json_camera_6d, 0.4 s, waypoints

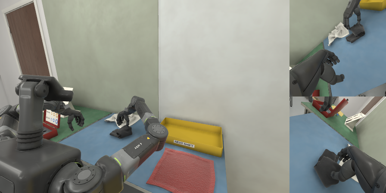R -154 203 948, -6 95 32, -87 -20 45, 49, tips 15 15 125, 21 78 126, 4 79 125, -13 79 122, -27 80 109. L -422 188 830, 3 96 27, -46 25 -85, 44, tips 15 -17 124, 21 -76 125, 4 -77 125, -13 -77 122, -27 -79 110. Base. Camera 523, -3 -96 -27
{"right": {"position": [-0.154, 0.203, 0.948], "rotation": [-0.485, 0.252, -0.838, -0.873, -0.200, 0.445], "gripper": 0.049, "thumb": [0.015, 0.015, 0.125], "index": [0.021, 0.078, 0.126], "middle": [0.004, 0.079, 0.125], "ring": [-0.013, 0.079, 0.122], "little": [-0.027, 0.080, 0.109]}, "left": {"position": [-0.422, 0.188, 0.830], "rotation": [0.888, 0.101, -0.450, -0.460, 0.253, -0.851], "gripper": 0.044, "thumb": [0.015, -0.017, 0.124], "index": [0.021, -0.076, 0.125], "middle": [0.004, -0.077, 0.125], "ring": [-0.013, -0.077, 0.122], "little": [-0.027, -0.079, 0.110]}, "base": [0.000, 0.000, 0.000]}

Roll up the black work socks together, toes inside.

{"right": {"position": [-0.121, 0.213, 0.935], "rotation": [-0.513, 0.243, -0.824, -0.816, -0.435, 0.380], "gripper": 0.049, "thumb": [0.015, 0.015, 0.125], "index": [0.021, 0.079, 0.126], "middle": [0.004, 0.079, 0.125], "ring": [-0.013, 0.079, 0.122], "little": [-0.027, 0.081, 0.109]}, "left": {"position": [-0.422, 0.188, 0.830], "rotation": [0.888, 0.102, -0.449, -0.460, 0.253, -0.851], "gripper": 0.044, "thumb": [0.015, -0.017, 0.124], "index": [0.021, -0.076, 0.125], "middle": [0.004, -0.076, 0.125], "ring": [-0.013, -0.077, 0.122], "little": [-0.027, -0.079, 0.110]}, "base": [0.000, 0.000, 0.000]}
